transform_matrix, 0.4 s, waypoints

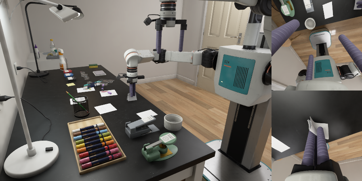R 615 -346 42, 0 -1 -100, 33 -94 1, 9. L 592 -40 373, 0 0 -100, 0 -100 0, 116. Camera 1068 628 488, -41 -84 -36, -90 44 0
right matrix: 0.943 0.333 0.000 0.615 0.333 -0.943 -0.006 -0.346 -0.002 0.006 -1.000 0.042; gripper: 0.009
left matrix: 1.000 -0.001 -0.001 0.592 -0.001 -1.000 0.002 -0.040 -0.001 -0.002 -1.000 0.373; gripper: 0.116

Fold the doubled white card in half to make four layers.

right matrix: 0.943 0.320 0.088 0.612 0.332 -0.912 -0.242 -0.337 0.003 0.257 -0.966 0.046; gripper: 0.005
left matrix: 1.000 -0.001 -0.002 0.592 -0.001 -1.000 0.002 -0.039 -0.002 -0.002 -1.000 0.373
